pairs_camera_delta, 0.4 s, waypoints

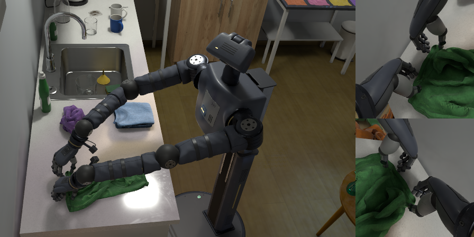R -473 232 1782, -9 73 68, -76 39 -52, 28, tips 15 25 124, 21 68 125, 4 69 125, -13 69 121, -27 71 110. L -447 314 1695, -8 75 66, 94 28 -20, 28, tips 15 -25 125, 21 -68 125, 4 -68 125, -13 -69 122, -28 -71 109. Base. Camera 1434, 11 -74 -66

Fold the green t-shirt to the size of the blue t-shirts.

R: position x=+0 y=-24 z=-16 rotation rx=-0.1 ry=-0.1 rz=+0.1 grip=+2 thumb thumb_x=+0 thumb_y=-1 thumb_z=+0 index index_x=+0 index_y=+1 index_z=+0 middle middle_x=+0 middle_y=+1 middle_z=+0 ring ring_x=+0 ring_y=+1 ring_z=+0 little little_x=+0 little_y=+1 little_z=+0 | L: position x=+0 y=-18 z=-26 rotation rx=+0.0 ry=-0.2 rz=+0.1 grip=+3 thumb thumb_x=+0 thumb_y=+2 thumb_z=+0 index index_x=+0 index_y=-2 index_z=+0 middle middle_x=+0 middle_y=-2 middle_z=+0 ring ring_x=+0 ring_y=-2 ring_z=+0 little little_x=+0 little_y=-2 little_z=+0 | base forward=+0 left=+0 turn_left=+0.0
